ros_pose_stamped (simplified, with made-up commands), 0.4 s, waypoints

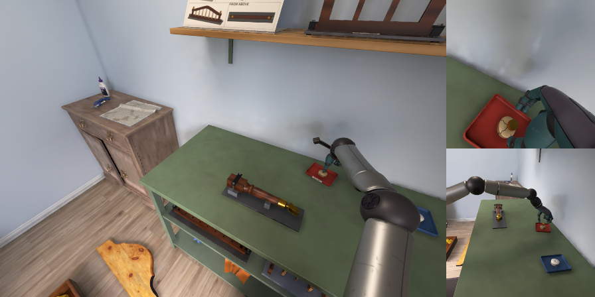R 841 50 65, 0 5 -100, 97 -23 -1, 50, tips 15 13 124, 24 76 125, 7 80 125, -10 42 59, -22 40 53. Base. Camera 19 196 705, 68 38 -63, 49 -87 0
pose: {position: {x: 0.8409, y: 0.0499, z: 0.0649}, orientation: {x: -0.783, y: -0.622, z: -0.016, w: 0.017}}
gripper: {position: 0.0497}
thumb: {thumb_x: 0.0147, thumb_y: 0.0134, thumb_z: 0.1242}
index: {index_x: 0.0242, index_y: 0.0762, index_z: 0.1255}
middle: {middle_x: 0.0069, middle_y: 0.0800, middle_z: 0.1255}
ring: {ring_x: -0.0098, ring_y: 0.0419, ring_z: 0.0587}
little: {little_x: -0.0220, little_y: 0.0405, little_z: 0.0532}
base: {forward: 0.0000, left: 0.0000, turn_left: 0.000}

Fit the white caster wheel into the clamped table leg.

pose: {position: {x: 0.8097, y: -0.1110, z: 0.0880}, orientation: {x: -0.869, y: -0.494, z: -0.008, w: 0.011}}
gripper: {position: 0.0603}
thumb: {thumb_x: 0.0147, thumb_y: 0.0094, thumb_z: 0.1242}
index: {index_x: 0.0237, index_y: 0.0838, index_z: 0.1251}
middle: {middle_x: 0.0059, middle_y: 0.0841, middle_z: 0.1254}
ring: {ring_x: -0.0097, ring_y: 0.0409, ring_z: 0.0651}
little: {little_x: -0.0209, little_y: 0.0394, little_z: 0.0597}
base: {forward: -0.0001, left: -0.0001, turn_left: 0.000}
